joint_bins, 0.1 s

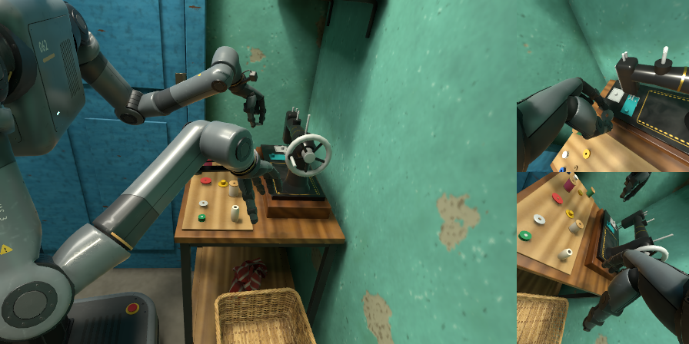R joints 8 29 -25 126 28 -75 -25, 519 -124 135, 31 -16 -94, 49 87 1, 96, tips 17 -13 122, 29 106 123, 6 107 125, -18 107 121. L joints 21 27 -19 113 4 -98 75, 595 240 195, 15 -20 -97, -71 -70 3, 9, tips 17 -29 124, 25 -64 125, 6 -44 67, -13 -42 60. Torso joints 659. Base. Camera 332 -662 548, 26 82 -50, 96 -25 10

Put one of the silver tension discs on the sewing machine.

128 128 128 128 128 128 128 255 128 128 128 128 128 128 128 128 128 128 128 128 141 126 128 120 135 129 120 0 128 128 128 128 128 128 128 128 128 128 128 128 128 128 128 128
